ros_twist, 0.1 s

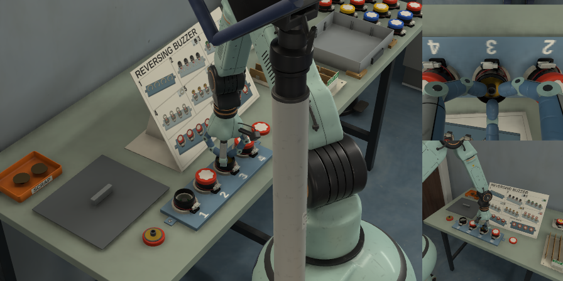R 371 -225 845, 0 0 -100, 49 87 0, 20, tips 0 -18 132, 15 9 132, -16 9 132. Base. Camera -401 899 1996, 46 -63 -62, -81 -59 1

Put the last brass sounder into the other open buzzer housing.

twist: {linear: {x: -0.003, y: 0.004, z: 0.075}, angular: {x: 0.00, y: 0.00, z: 0.00}}
gripper: {position: 0.021}
thumb: {thumb_x: 0.000, thumb_y: -0.009, thumb_z: 0.000}
index: {index_x: 0.010, index_y: 0.004, index_z: 0.000}
middle: {middle_x: 0.000, middle_y: 0.000, middle_z: 0.000}
cmd_vel: {linear: {x: 0.000, y: 0.000}, angular: {z: 0.00}}
